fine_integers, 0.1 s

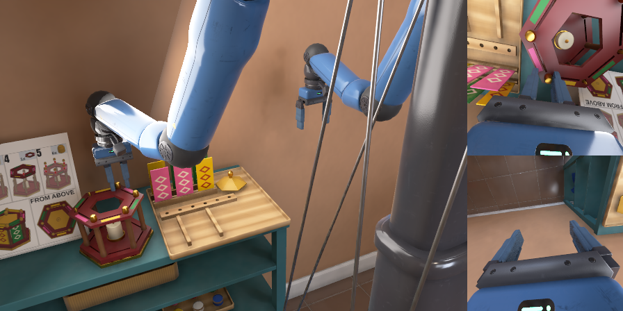R 553 -264 981, 0 0 -100, 0 100 0, 94. L 528 396 945, -5 0 -100, 5 100 0, 28. Base. Camera -410 458 1450, 82 -36 -44, -42 -91 -5
55278,-26360,98066,1,31411,7,9400,52811,39552,94517,-837,-30914,-13,2810,0,0,0

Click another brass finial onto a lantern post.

55329,-26311,98015,0,31418,-2,9400,52797,39647,94880,-835,-30883,13,2817,9,14,3
